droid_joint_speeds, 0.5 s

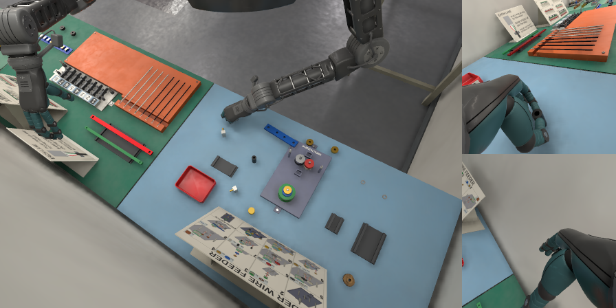R joints -30 59 47 129 66 -80 14, 405 -467 411, 0 0 -100, 100 0 0, 96, tips 15 -12 123, 21 106 124, 4 106 125, -13 107 122. L joints 8 30 -75 105 33 -40 0, 160 -58 20, -28 -11 -95, -35 94 0, 4, tips 18 -32 106, 19 -60 108, 6 -43 72, -10 -40 63. Torso joints 525. Base. Camera 751 64 974, -40 -12 -91, -6 99 -10

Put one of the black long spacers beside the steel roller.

[0.00, 0.00, 0.00, 0.00, 0.00, 0.00, 0.00, 0.00, 0.000, 0.000, 0.000, 0.000, 0.000, 0.000, 0.000, 0.000, 0.000, 0.000, 0.000, 0.000, 0.16, 0.30, 0.07, 0.27, 0.32, -0.07, -0.09, 1.00, -0.001, -0.002, -0.001, -0.002, 0.002, -0.002, 0.000, 0.000, -0.008, 0.000, 0.000, -0.008, 0.000, 0.000, 0.000, 0.000]
